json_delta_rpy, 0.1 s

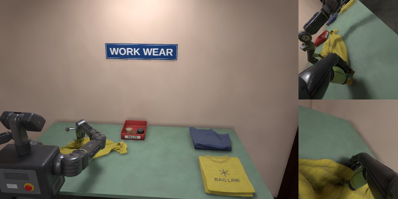R 655 -3 16, 1 1 -100, 87 50 1, 42, tips 15 18 124, 21 76 125, 4 75 125, -13 76 121, -27 78 110. L 344 160 65, 0 1 -100, -30 95 1, 0, tips 15 -37 125, 21 -53 126, 2 -49 126, -13 -48 122, -27 -49 110. Base. Camera -830 -663 994, 93 6 -37, 6 -100 0

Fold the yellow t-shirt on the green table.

{}
